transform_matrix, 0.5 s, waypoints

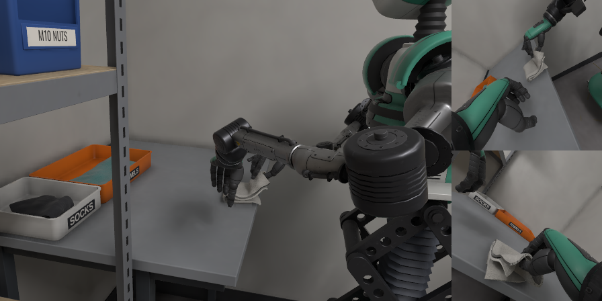R 402 -118 69, 62 2 -78, 78 4 62, 2, tips 14 33 125, 20 50 125, 4 49 126, -12 47 121, -28 90 109. L 432 123 101, 6 -8 -99, -22 97 -10, 41, tips 15 -19 125, 21 -75 125, 4 -75 126, -13 -75 122, -28 -77 109. Base. Camera 279 942 470, 20 -94 -29, -97 -22 5
right matrix: -0.045 0.783 0.620 0.402 0.999 0.044 0.017 -0.118 -0.014 0.621 -0.784 0.069; gripper: 0.002; thumb: 0.014 0.033 0.125; index: 0.020 0.050 0.125; middle: 0.004 0.049 0.126; ring: -0.012 0.047 0.121; little: -0.028 0.090 0.109
left matrix: -0.975 -0.215 0.061 0.432 -0.220 0.972 -0.084 0.123 -0.041 -0.096 -0.995 0.101; gripper: 0.041; thumb: 0.015 -0.019 0.125; index: 0.021 -0.075 0.125; middle: 0.004 -0.075 0.126; ring: -0.013 -0.075 0.122; little: -0.028 -0.077 0.109
base: 0.000 0.000 0.000

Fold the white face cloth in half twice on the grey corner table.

right matrix: -0.047 0.912 0.406 0.441 0.999 0.049 0.007 -0.115 -0.014 0.406 -0.914 0.110; gripper: 0.000; thumb: 0.017 0.051 0.120; index: 0.020 0.039 0.122; middle: 0.004 0.046 0.124; ring: -0.013 0.047 0.122
left matrix: -0.975 -0.216 0.061 0.432 -0.220 0.972 -0.084 0.123 -0.041 -0.096 -0.995 0.101; thumb: 0.015 -0.018 0.124; middle: 0.004 -0.074 0.125; little: -0.027 -0.077 0.109
